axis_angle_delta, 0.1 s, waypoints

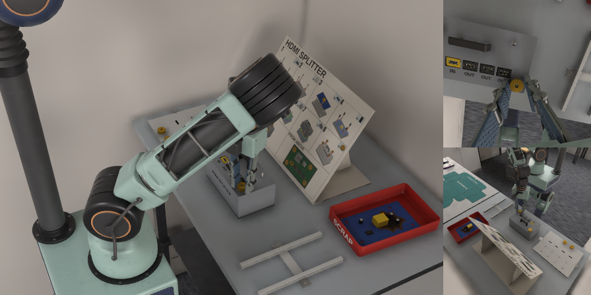R 387 161 962, 1 1 -100, 46 -89 0, 28. Base. Camera -137 -770 1970, 34 69 -64, 89 -45 0

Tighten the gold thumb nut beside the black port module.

position: -0.1 0.0 -0.1; rotation: -0.04 0.01 1.00 2.0; gripper: 1.9
base: 0.0 0.0 0.0
